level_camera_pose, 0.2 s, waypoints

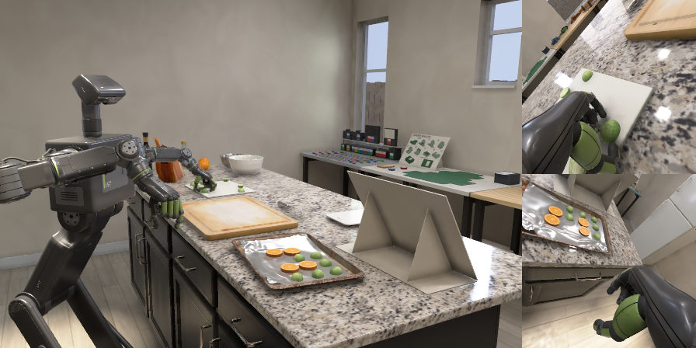R -263 363 1212, -1 100 0, 97 0 -24, 30, tips 15 15 125, 15 78 125, 7 44 74, -9 41 66, -21 39 60. L -292 525 2310, 1 100 0, -100 1 -1, 29, tips 16 -16 107, 16 -77 108, 6 -43 74, -10 -40 66, -21 -39 60. Base. Camera 534, 0 18 98, 100 0 0
R434591553499600500597500476030t500500500i500500500m500500500r500500500l500500500 L427631827501600500400501499029t500500500i500500500m500500500r500500500l500500500 B500500500

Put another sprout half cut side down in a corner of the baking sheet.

Rm500500499l500500499 L427632827501600500400501499029m500500499
